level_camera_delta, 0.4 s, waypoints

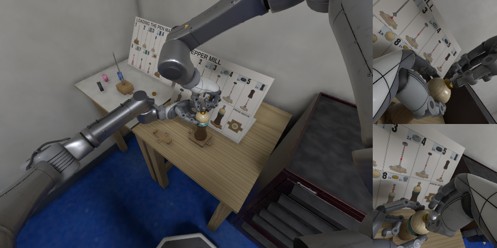R 66 426 445, 0 100 -1, 95 0 32, 22, tips 15 31 135, 25 70 136, 7 69 135, -11 44 71. L 59 481 448, 81 2 -58, -58 0 -81, 47, tips 13 -19 134, 26 -82 135, 7 -82 135, -11 -47 60. Base. Camera 625, 0 76 65, 100 0 0

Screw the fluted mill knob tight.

R500500500501481500492t500502500i500492500m500493501r500500500 L500500500500500500485t502478496i499511498m499513496r500500500 B500500500
